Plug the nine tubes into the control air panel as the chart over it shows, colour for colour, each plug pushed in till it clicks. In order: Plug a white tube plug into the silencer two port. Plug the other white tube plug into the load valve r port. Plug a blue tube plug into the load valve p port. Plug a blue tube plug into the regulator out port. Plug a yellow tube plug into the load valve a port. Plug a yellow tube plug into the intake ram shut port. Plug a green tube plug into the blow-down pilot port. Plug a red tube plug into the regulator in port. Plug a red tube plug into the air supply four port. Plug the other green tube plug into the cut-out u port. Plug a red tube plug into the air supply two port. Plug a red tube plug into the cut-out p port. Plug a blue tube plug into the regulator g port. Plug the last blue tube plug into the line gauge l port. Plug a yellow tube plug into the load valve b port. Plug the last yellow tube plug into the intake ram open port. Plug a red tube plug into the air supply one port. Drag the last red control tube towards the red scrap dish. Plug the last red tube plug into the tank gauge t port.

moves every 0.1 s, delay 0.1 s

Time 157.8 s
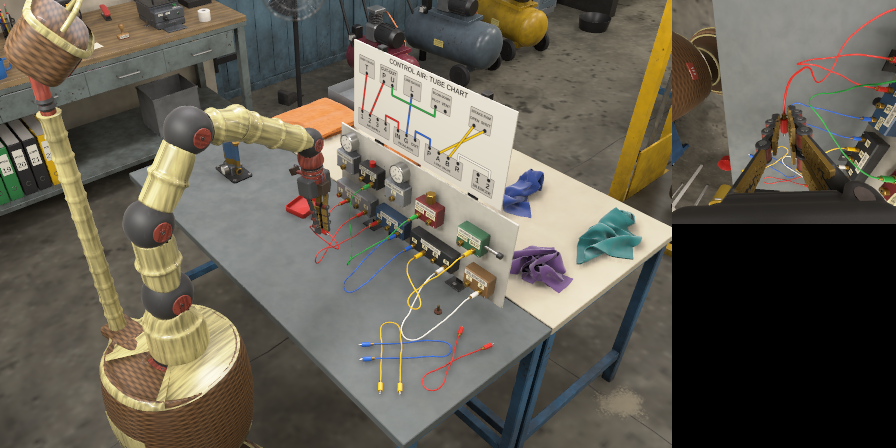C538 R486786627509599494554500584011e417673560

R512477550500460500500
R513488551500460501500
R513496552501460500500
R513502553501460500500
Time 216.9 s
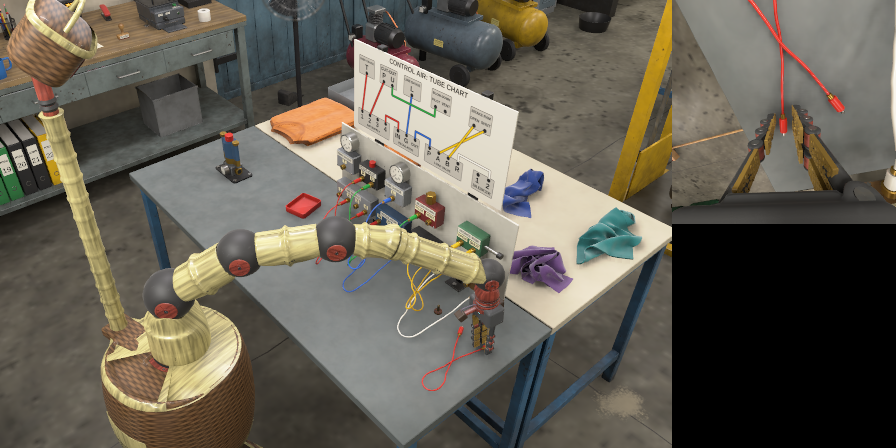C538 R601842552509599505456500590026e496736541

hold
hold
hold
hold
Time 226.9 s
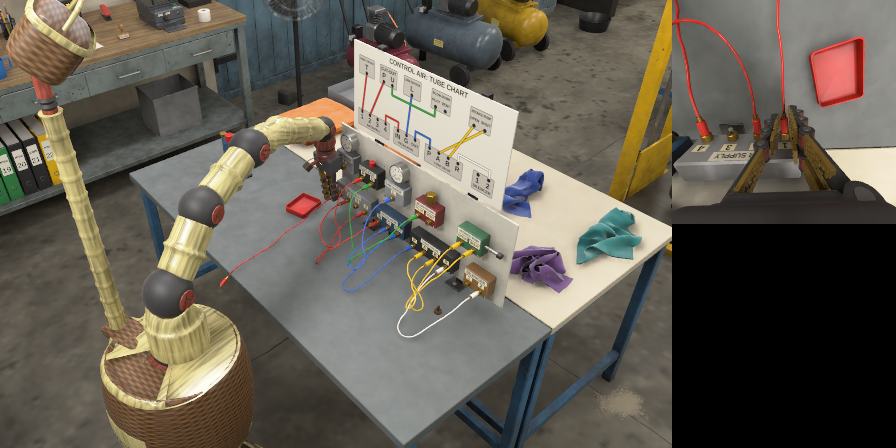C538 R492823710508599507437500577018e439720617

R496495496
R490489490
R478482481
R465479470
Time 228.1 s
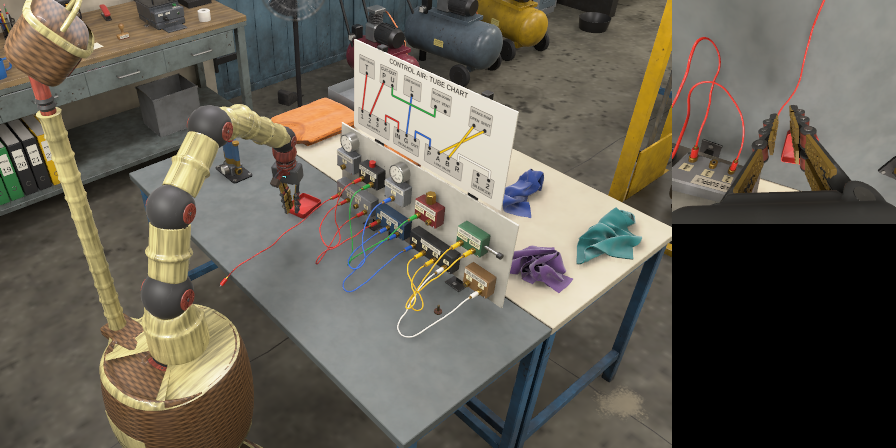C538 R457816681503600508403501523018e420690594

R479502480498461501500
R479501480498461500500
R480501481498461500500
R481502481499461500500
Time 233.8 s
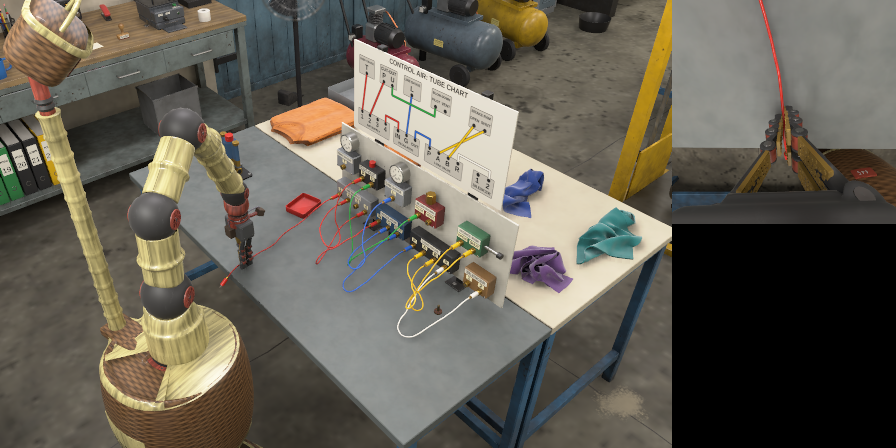C538 R420841644500600500567499426002e405686584

R497461512500509500500
R494465526500518500500
R491476538500526500500
R490488546500530501500
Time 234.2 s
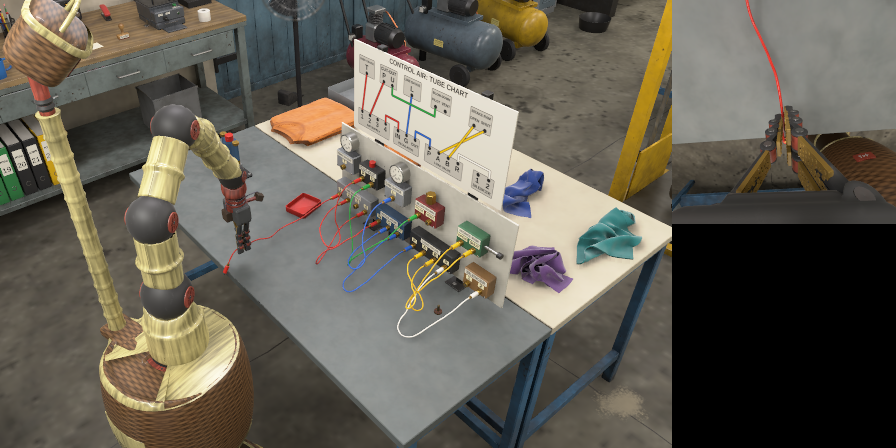C538 R419828652501600500553500415002e403683582

R490494547500532501500
R490497547501533500500
R490497546501533500500
R490499546501532500500
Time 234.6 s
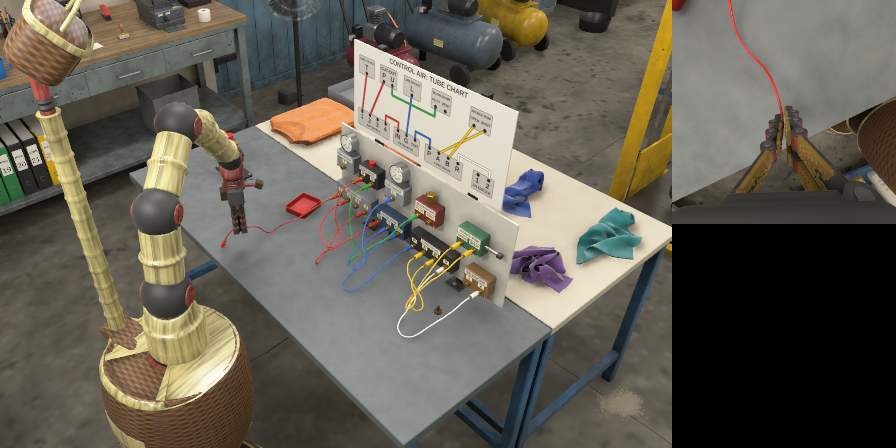C538 R415826672501600499510499400002e402689595

R491502546502532500500
R491513542502529500500
R492523535502525500500
R495531521501516500500
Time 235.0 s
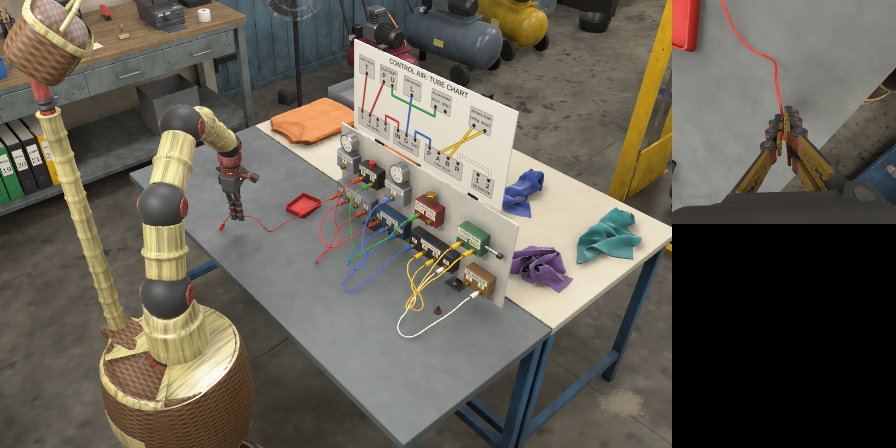C538 R411829690500600499467499405002e401699608

R498532510501508500500
R500525501
R500516498
R500506498
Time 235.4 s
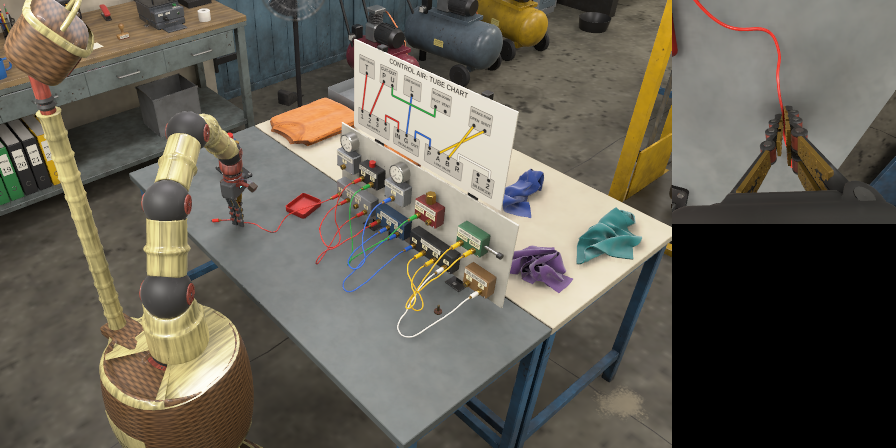C538 R410842695500600499457500410002e401706614

hold
hold
hold
R500499498500500500525
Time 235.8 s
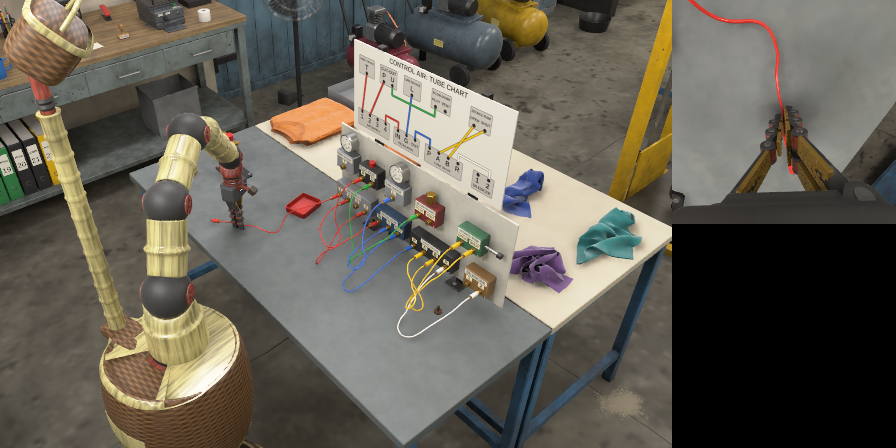C538 R410843695500600500457500410002e401706614

hold
hold
hold
hold
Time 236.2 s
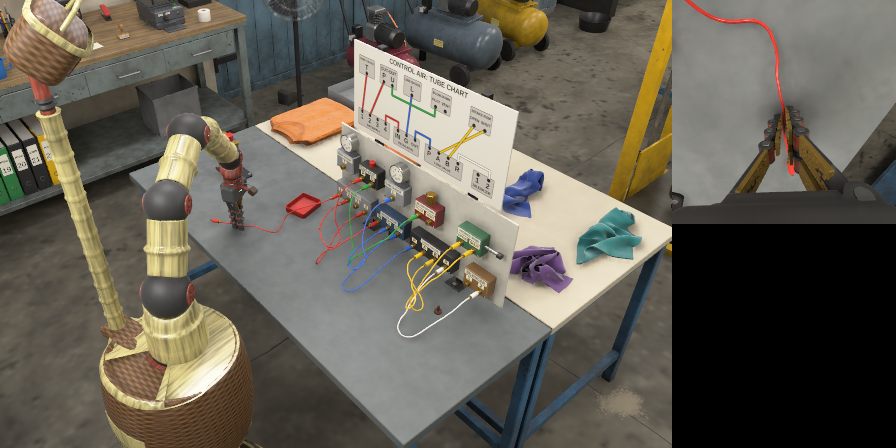C538 R410843695500600500457500410010e401706614

hold
hold
hold
hold
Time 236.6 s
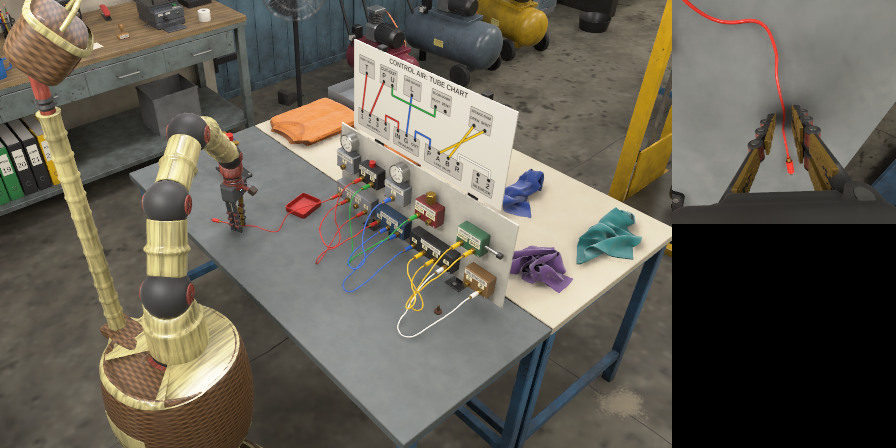C538 R410843695500600500457500410026e401706614

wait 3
R501497499
R500488499501500502500
R500477499503500505500
R500465498504500507500
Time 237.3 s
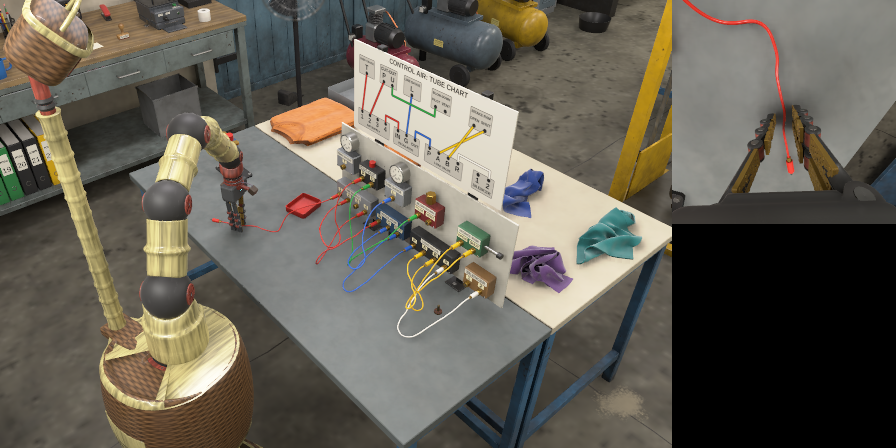C538 R410840695498600500457500410027e402704612

R500460498504500508500
R500466499503500507500
R500478500502500505500
R500490499
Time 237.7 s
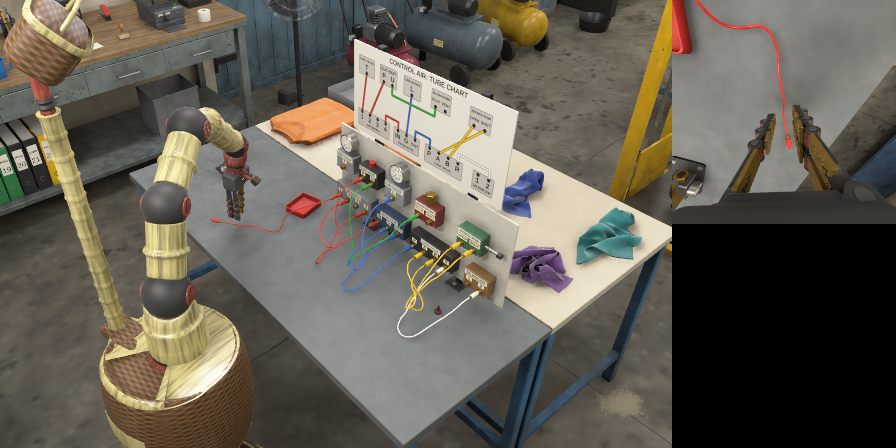C538 R410827695489599506457501410027e404697605

hold
hold
hold
hold
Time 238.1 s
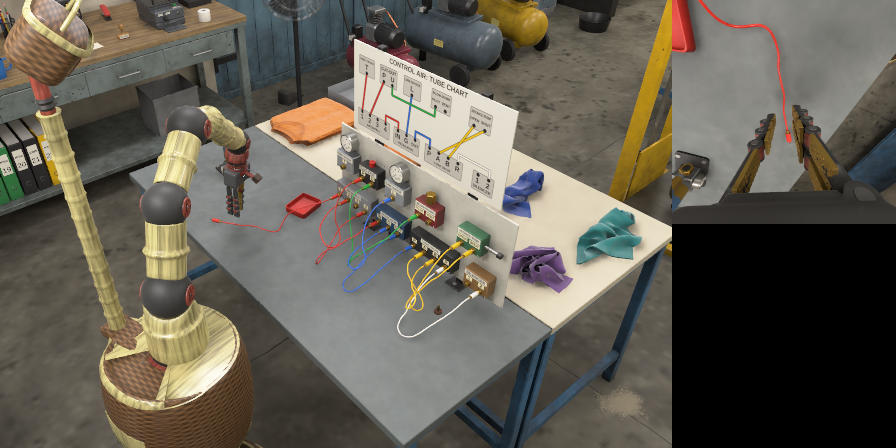C538 R409825695488599506457500410027e404696605

hold
hold
R500498498
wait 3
R493502502500499500500
R485507505500497499500
R473515509499495498500
R467519512499494498500
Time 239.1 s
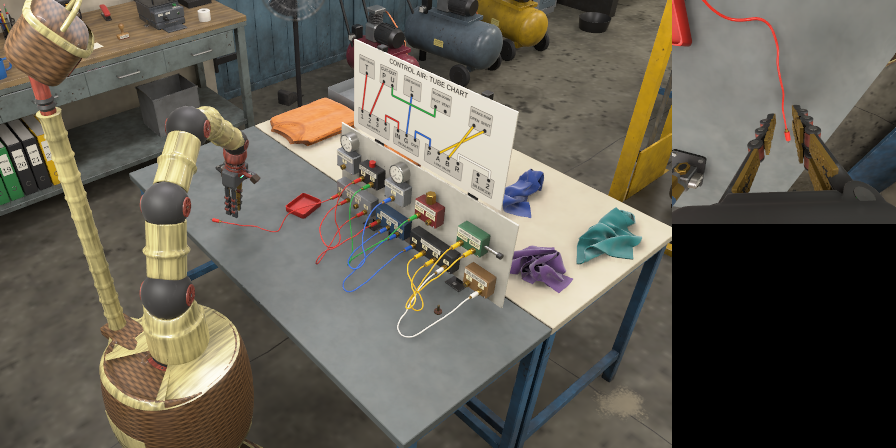C538 R405828697488599505459500409027e402699608

R466520511500494499500
R471516510500495499500
R479510506500496499500
R487505503
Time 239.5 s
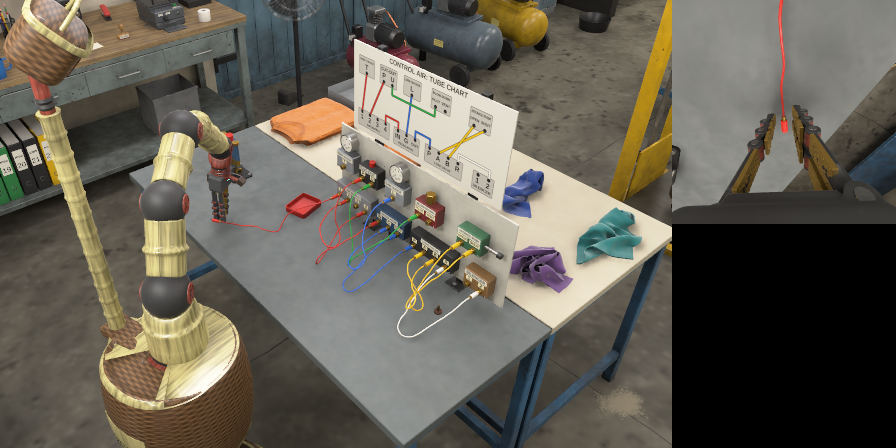C538 R392836702490600503467499406027e396705615

R494501500
hold
hold
hold
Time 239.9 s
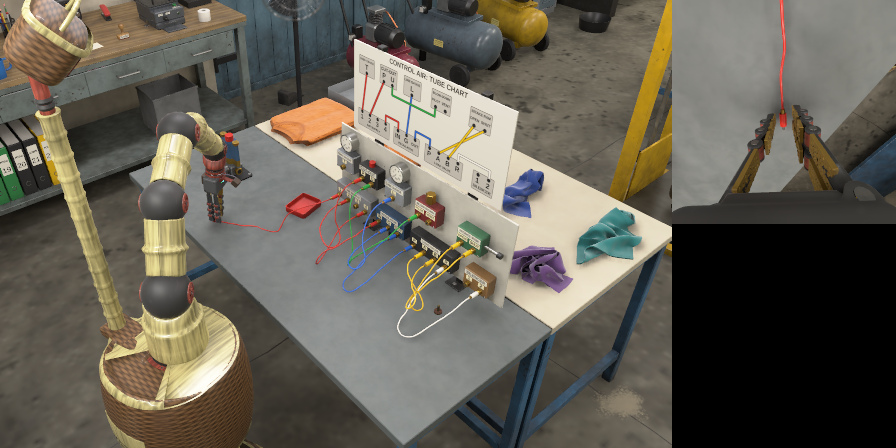C538 R390837702491600503468500405027e395706615

R500500500
R501502500
R501503500
R501503500501499500500
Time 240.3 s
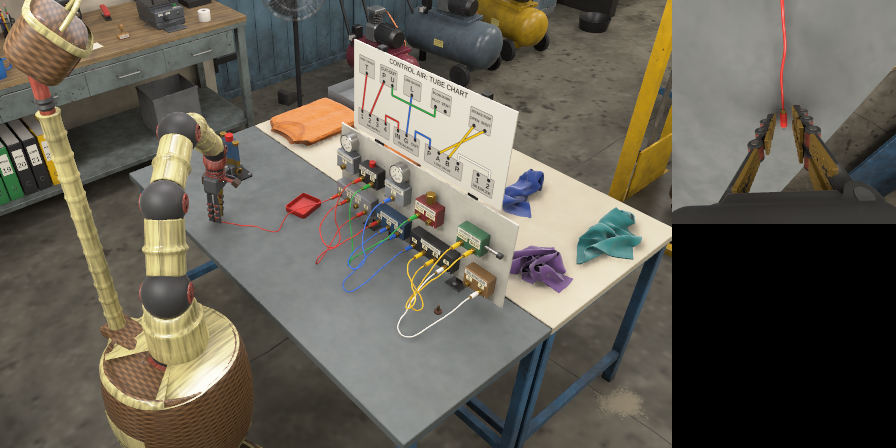C538 R390839703490600503468500405027e395707616

R500504500
R500504499
R500504498
R500504498
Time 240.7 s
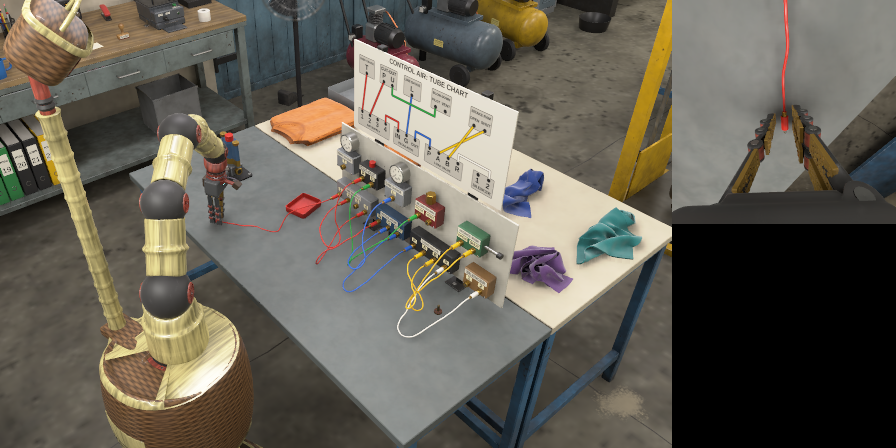C538 R390841703490599504469500405027e395708616

R500504498
R500503499
R500498499
hold
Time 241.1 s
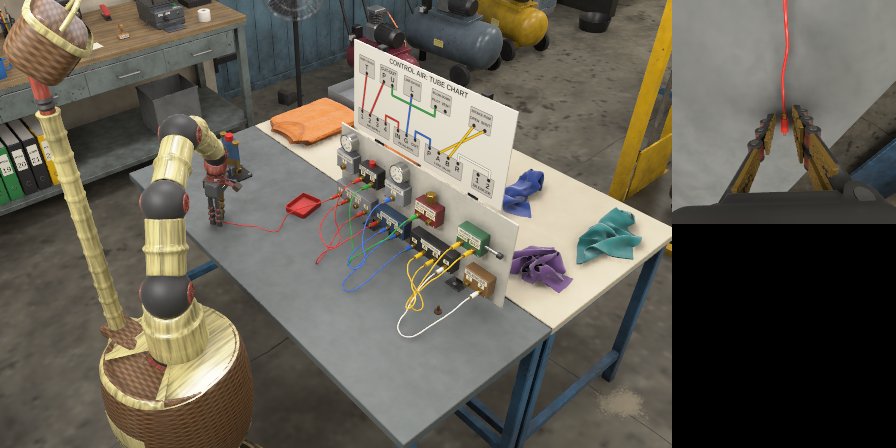C538 R390842703491600503469500405027e395709617

hold
hold
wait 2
R501499498500500500473
hold
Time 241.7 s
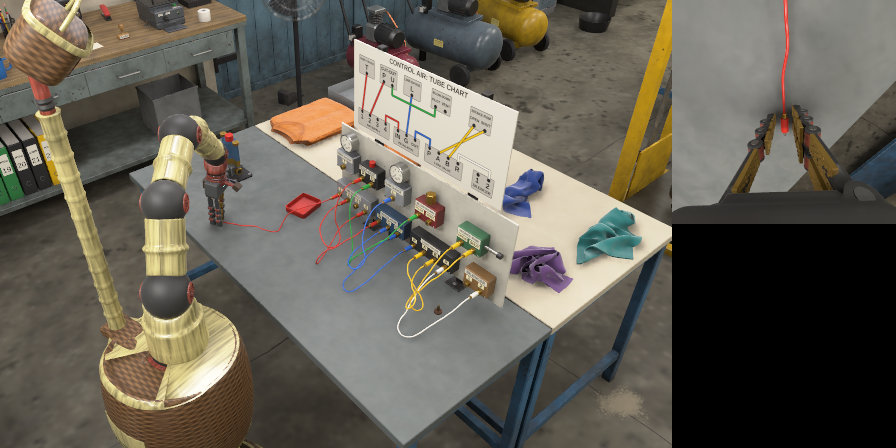C538 R390842703490599503469500405027e395708617

hold
R500499499
hold
hold
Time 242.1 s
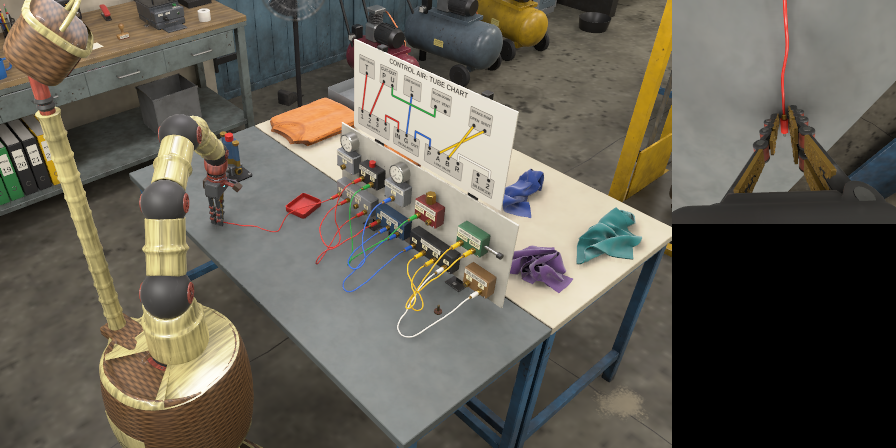C538 R390842703491599503469500405012e395709617

hold
R500488498
R501475498500501500500
R505457499500504500500
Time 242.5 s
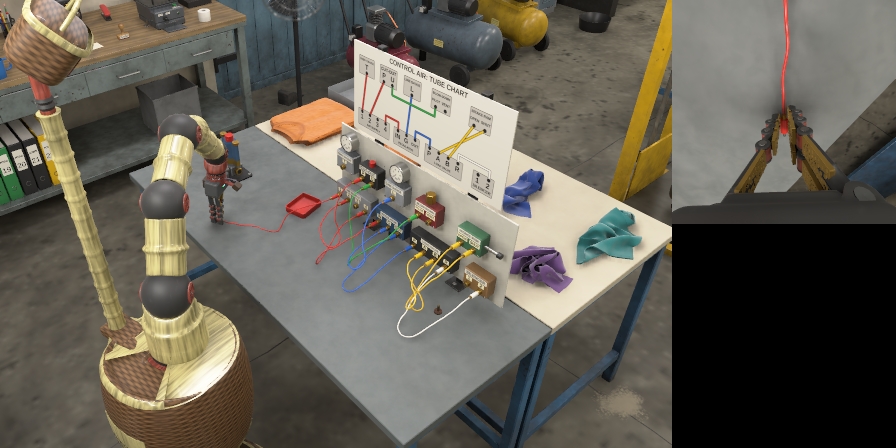C538 R390838703491599503468500405011e395706615

R512445498500508500500
R522440497500516500500
R532441496500523500500
R540445496499529500500
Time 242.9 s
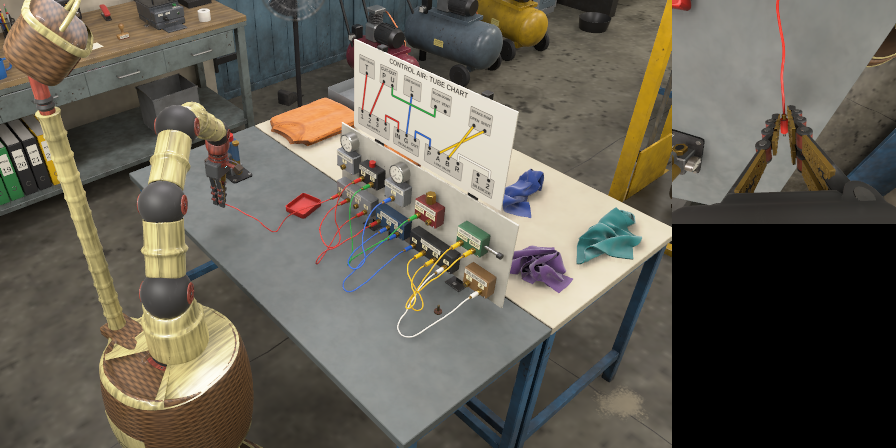C538 R398816702491599506449501414011e398695606

R546449496499533500500
R549451495500535500500
R550452495500536500500
R550453494500537500500
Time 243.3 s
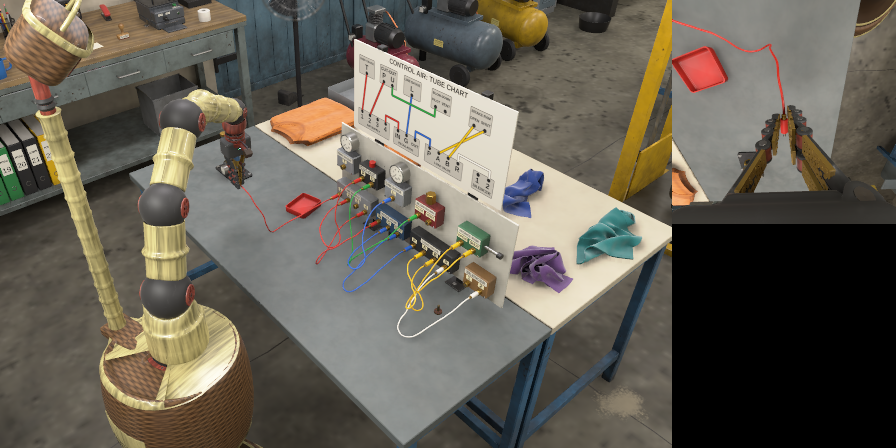C538 R418796701494599510415500447011e404687598

R552457494499538500500
R556464494500538499500
R559473494500538499500
R561485494500539499500
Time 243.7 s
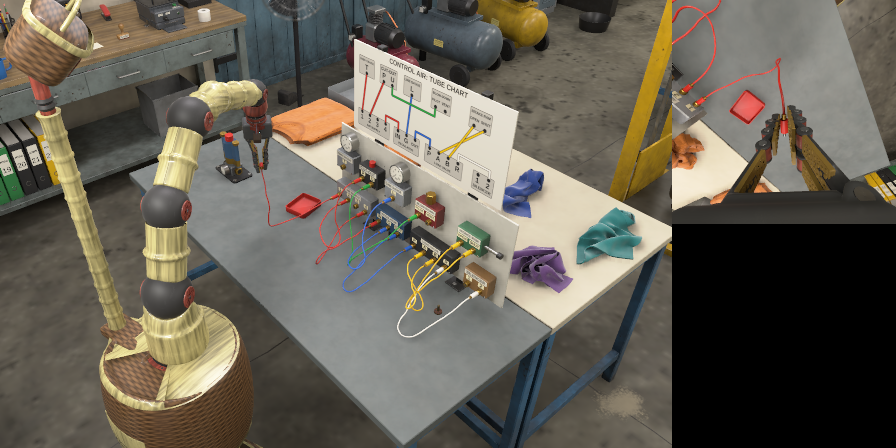C538 R440782699500599511400500498011e411684594

R563493494500539500500
R565502494500539500500
R566506494500538499500
R564510497500535499500
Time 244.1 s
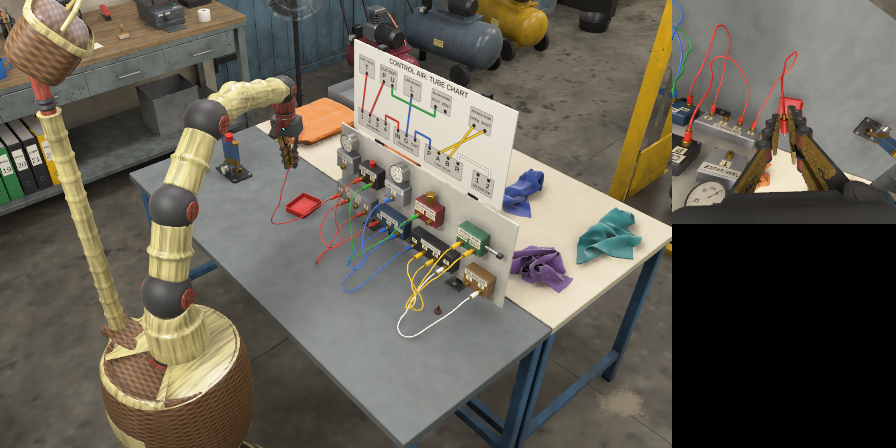C538 R466782697505600509414500551011e421689597

R560513502500531499500
R551516507500522499500
R539517511501513499500
R524513511
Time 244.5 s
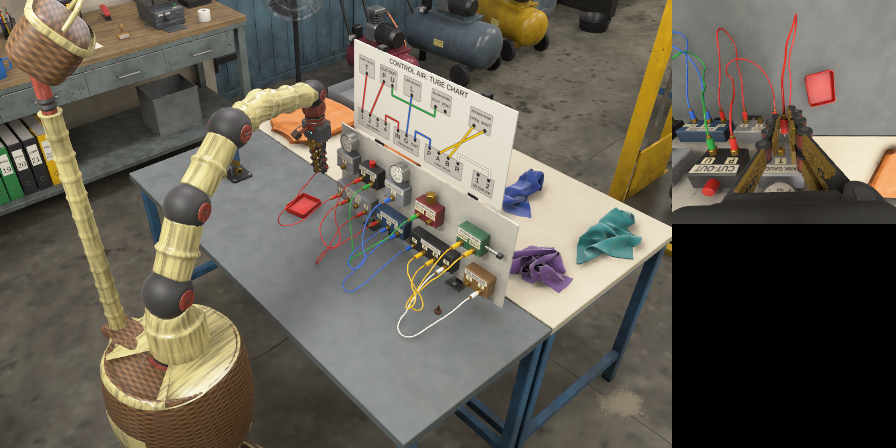C538 R488788700507600506436500577011e433699604

R513508508
R505503503
R501500500500500499500
R500498499
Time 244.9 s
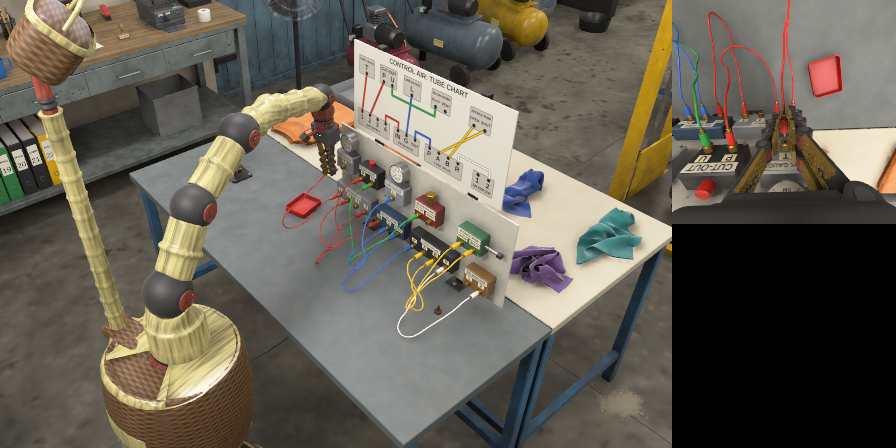C538 R492791702508599507437500577011e435703607

hold
hold
hold
R501498499500500501500
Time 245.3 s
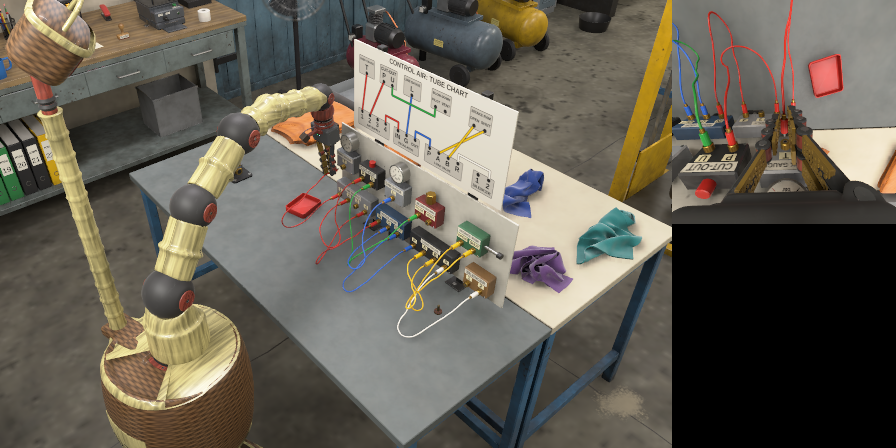C538 R492791702508599506437501577011e435703607

R503498501499500502500
R504498502498500503500
R504499502497500504500
R504498502498500503500
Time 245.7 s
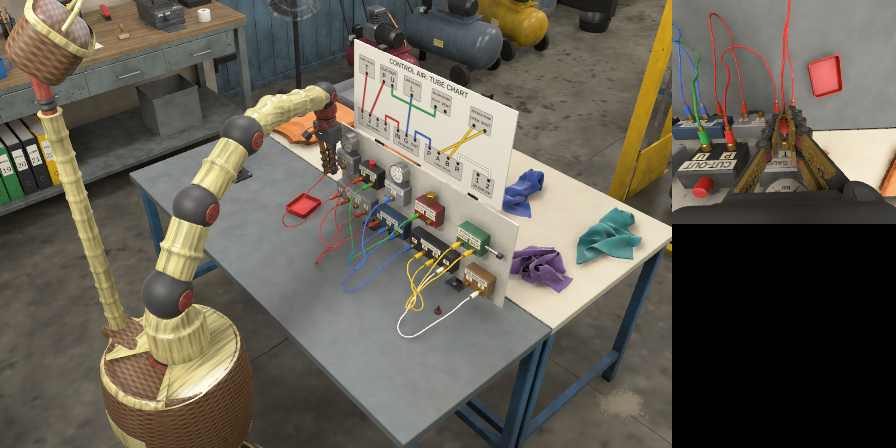C538 R493791704505600504437500577011e437707610

R505498501
R505497501
R504498501
R505498502
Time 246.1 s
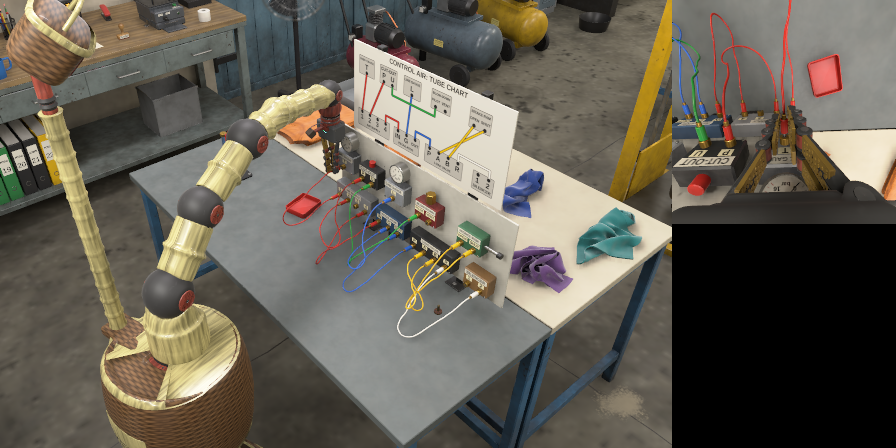C538 R495791705503600502437500577011e439710612

R506498503
R507497504
R507497504
R507497504
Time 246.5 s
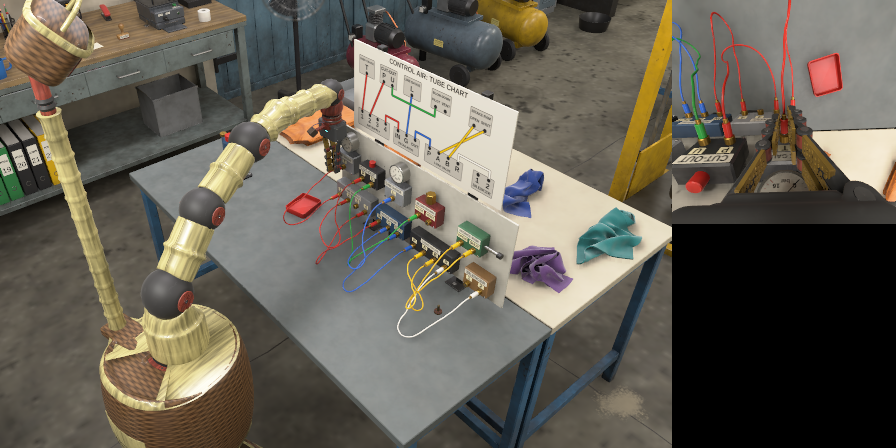C538 R495791705502600501437500577011e441714614

hold
hold
hold
hold
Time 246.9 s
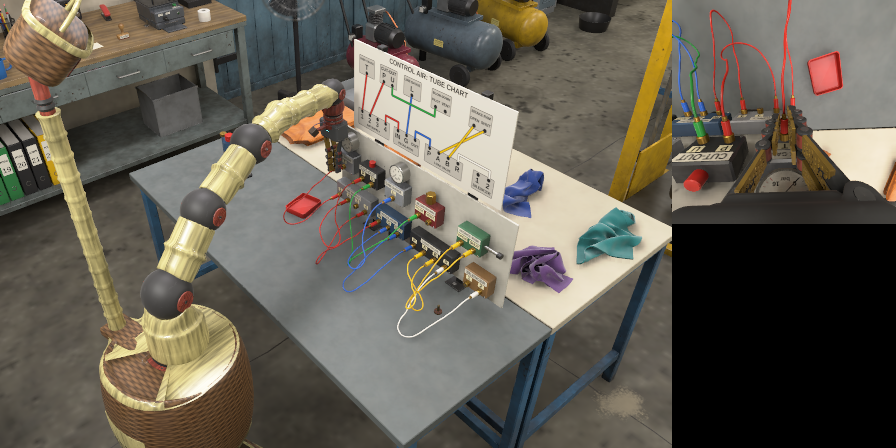C538 R496791706502600502437500577011e441715615

R502497499
R500497498
hold
R500497498
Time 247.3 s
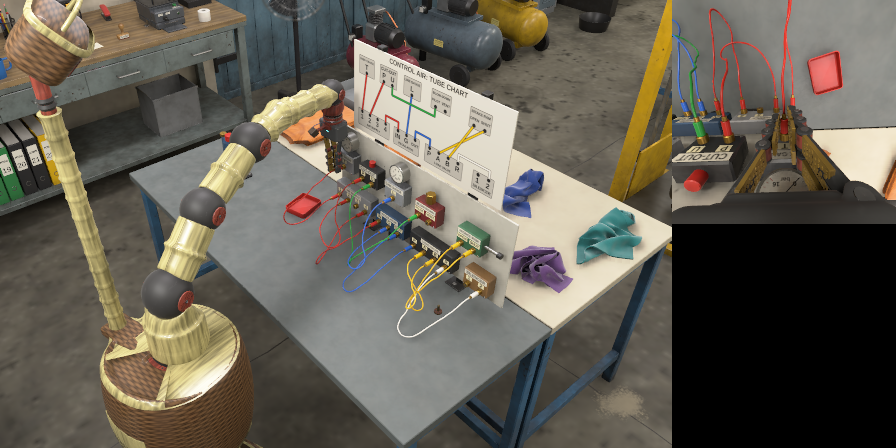C538 R496791706503600502436500577011e441713613

hold
hold
R500497498500500499515
hold
hold
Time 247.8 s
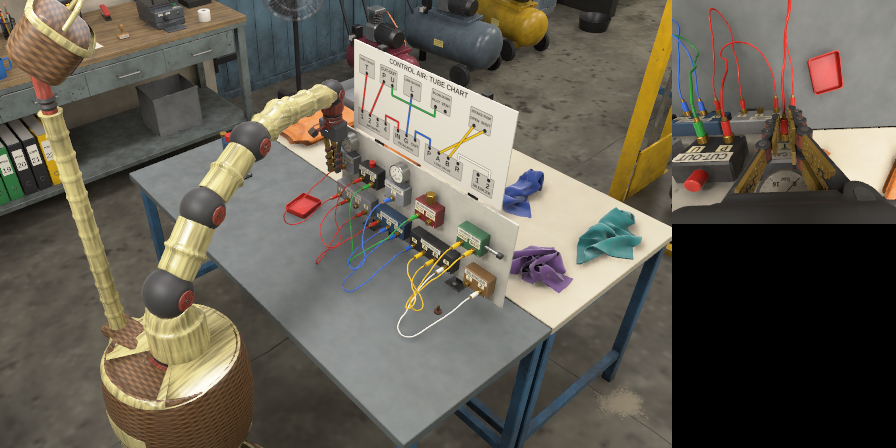C538 R496791706503600502436500577011e440712613

hold
hold
hold
hold
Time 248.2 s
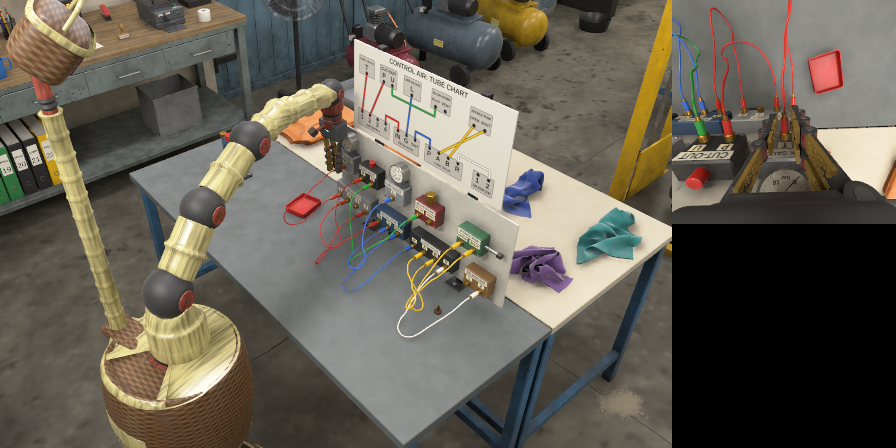C538 R496791706504600502436501577026e440712613

hold
R497495495
R491489490
R481481483
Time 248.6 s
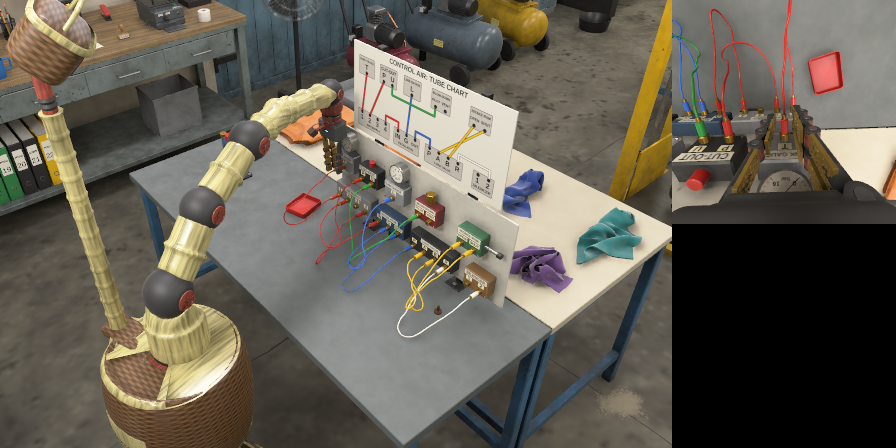C538 R495790705504600502436501577026e439710612

R470475474
R465473464
R467475455501500500500
R481477449502500499500
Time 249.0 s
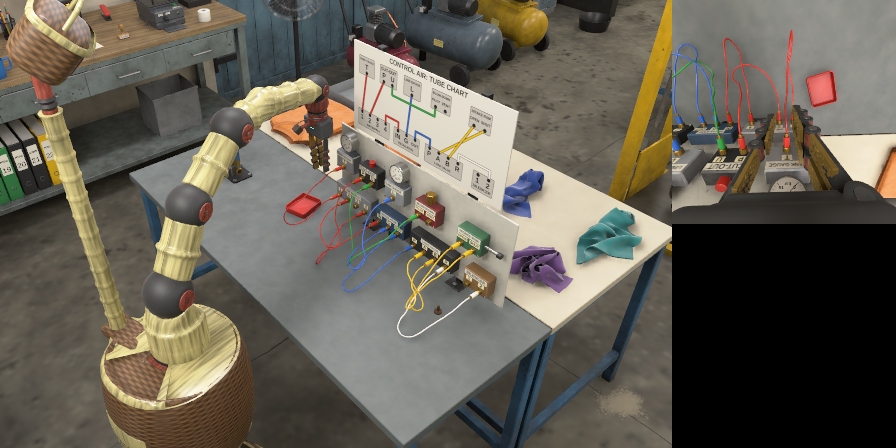C538 R482780692505600504437500577026e428692598

R500479444503500497500
R517480442503500496500
R527482442503500495500
R530483445503500495500
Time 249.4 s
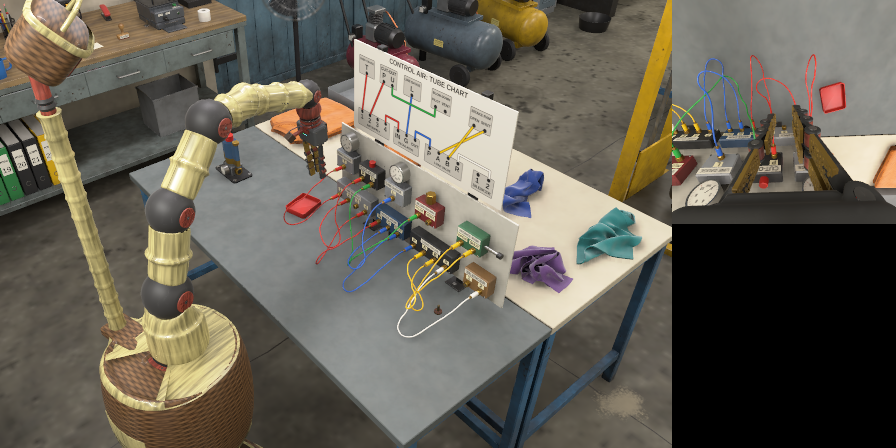C538 R486773669511599509436500577026e422678577

R529484447503500495500
R527484452503500495500
R523486459502500496500
R517490469502500497500
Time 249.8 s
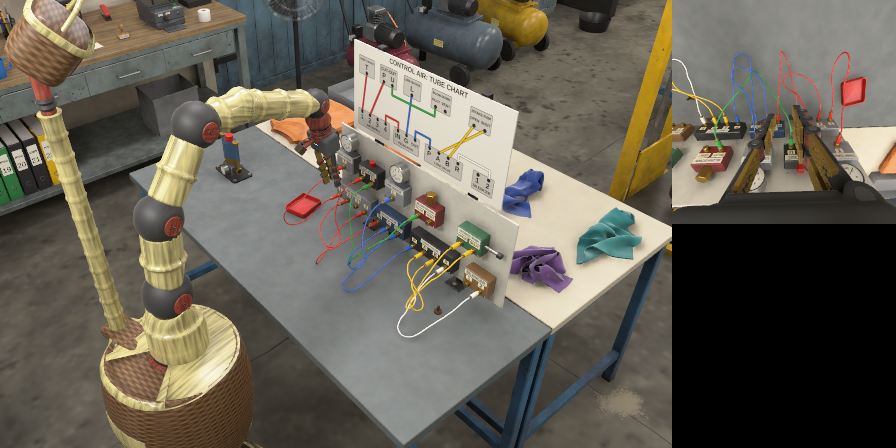C538 R497767649517598514436500577026e418672563

R512493480501500498500
R506495489
R502497495
hold
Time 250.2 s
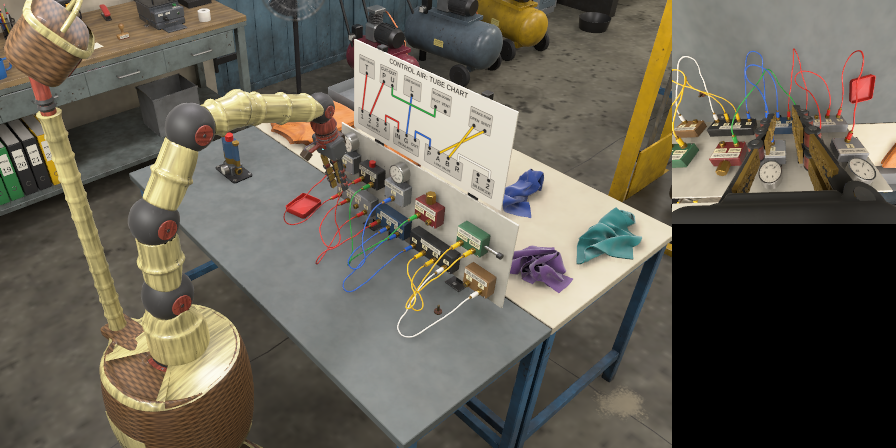C538 R500765644518597516436500577026e417671559

hold
hold
hold
hold
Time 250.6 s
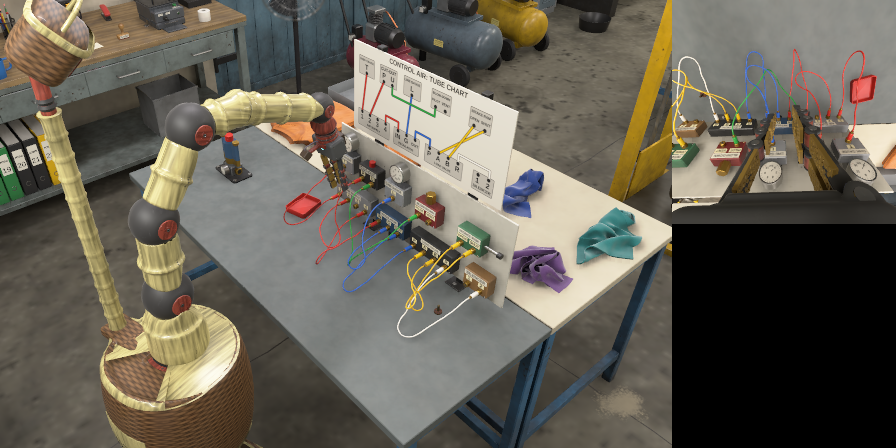C538 R500765644519597515436500577026e417671559

hold
hold
hold
hold
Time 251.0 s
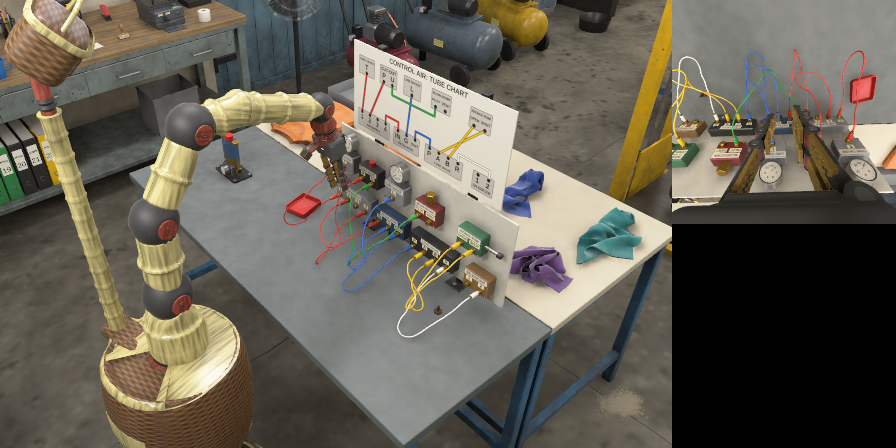C538 R500765644519597515436500577026e417671559

hold
hold
hold
hold
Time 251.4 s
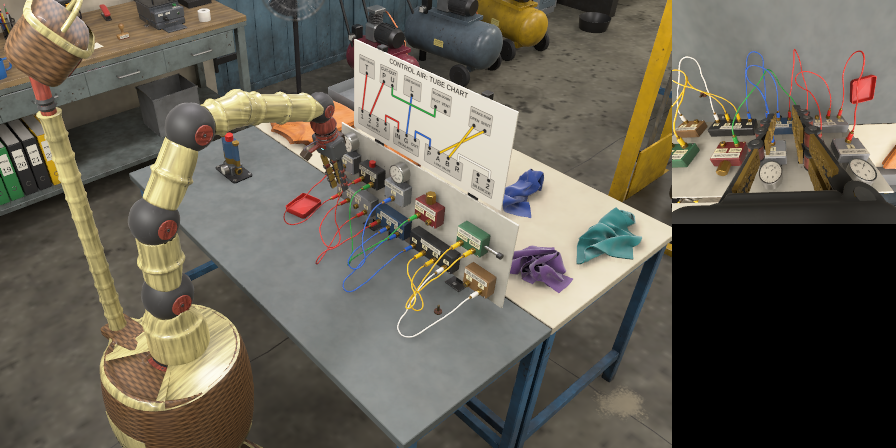C538 R500765644519597515436500577026e417671559

done
